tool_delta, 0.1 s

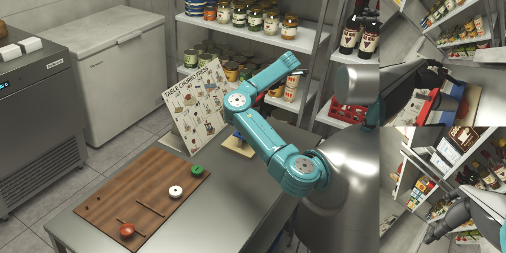R 651 444 1319, -81 -3 58, 58 2 81, 96, tips 15 -12 123, 21 106 124, 4 106 125. L 332 759 1263, 0 100 1, 33 1 -94, 0, tips 33 -78 95, 33 -117 118, 6 -41 64. Base. Camera 991, 0 59 81, 100 0 0

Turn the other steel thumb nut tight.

R500499500 L501506500500500500500t500500500i497507503m500500501 B500500500
